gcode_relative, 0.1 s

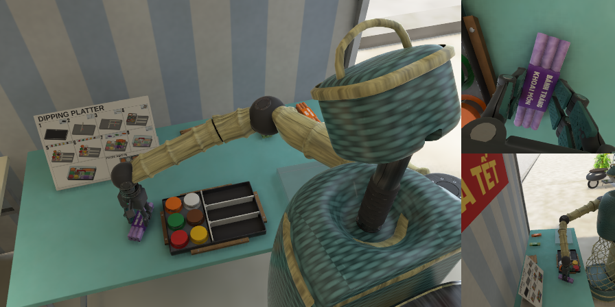R 658 375 842, 0 0 -100, 56 83 0, 46. Base. Camera -215 349 2039, 63 -24 -74, -38 -92 -3

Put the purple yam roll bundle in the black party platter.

G91 G1 X0.1 Y0.0 Z-0.4 A0.0 B0.0 C0.0 S38.7
